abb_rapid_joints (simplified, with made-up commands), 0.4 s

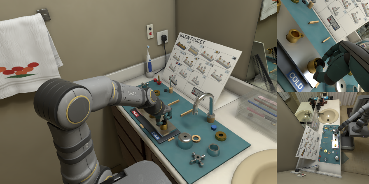R joints 47 -5 -16 132 -27 19 36, 222 -349 65, 0 2 -100, 23 -97 -2, 8, tips 15 24 91, 15 52 92, 5 37 59. Torso joints 451. Base. Camera -302 -14 630, 77 -35 -54, -47 -87 -11
MoveAbsJ [47.4,-4.7,-15.8,131.6,-26.8,19.5,36.0], v10, fine, tool0;
g_MoveTo 7.9;
Set_thumb [14.5,23.8,90.6];
Set_index [14.8,51.9,91.6];
Set_middle [5.3,36.6,59.1];
Set_torso [450.5];
Set_base [0.0,0.0,0.0];

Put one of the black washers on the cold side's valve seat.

g_MoveTo 10.6;
Set_thumb [14.5,21.3,90.8];
Set_index [14.8,53.0,91.8];
Set_middle [5.2,36.6,59.0];
Set_base [0.0,-0.3,0.0];
